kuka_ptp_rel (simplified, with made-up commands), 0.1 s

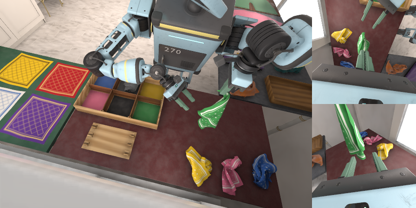R joints 90 30 -80 129 37 -45 41, 409 83 237, 36 84 -42, 92 -39 -1, 49. L joints 148 40 -97 106 121 -97 153, 420 172 390, 1 -1 -100, -100 8 -1, 2. Torso joints 446. Base. Camera 785 -43 793, -51 -4 -86, -22 97 9

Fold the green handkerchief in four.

L: GRIP(0.6)
